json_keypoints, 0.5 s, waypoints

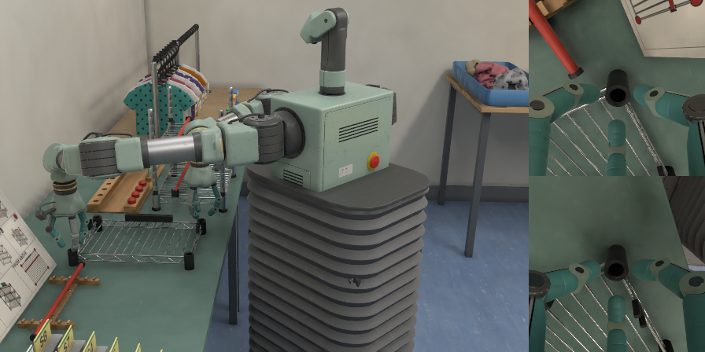R 411 130 72, 0 0 -100, -98 21 0, 35, tips 0 -26 146, 22 13 147, -22 13 146. L 489 512 67, -1 0 -100, 67 74 -1, 36, tips 0 26 147, 23 -13 147, -23 -13 146. Base. Camera -1018 1191 850, 69 -63 -35, -68 -74 0
{"right": {"points": [411.1, 130.2, 192.1, 438.2, 124.4, 72.2, 384.3, 135.9, 72.1], "thumb": [0.0, -25.5, 146.2], "index": [22.2, 12.6, 146.5], "middle": [-22.4, 12.6, 146.3]}, "left": {"points": [490.1, 511.7, 187.2, 508.1, 532.3, 67.0, 470.4, 490.8, 67.4], "thumb": [0.0, 26.0, 146.9], "index": [22.6, -12.8, 146.6], "middle": [-22.7, -13.0, 146.4]}, "base": [0.0, 0.0, 0.000]}

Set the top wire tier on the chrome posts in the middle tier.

{"right": {"points": [410.6, 130.2, 162.4, 438.1, 124.6, 42.5, 384.2, 136.2, 42.3], "thumb": [0.0, -25.6, 146.1], "index": [22.0, 12.6, 146.3], "middle": [-22.1, 12.6, 146.0]}, "left": {"points": [490.0, 510.8, 162.1, 508.2, 531.7, 42.0, 470.9, 490.0, 42.1], "index": [22.1, -12.4, 147.0], "middle": [-22.1, -12.2, 146.7]}, "base": [0.1, -0.2, 0.000]}
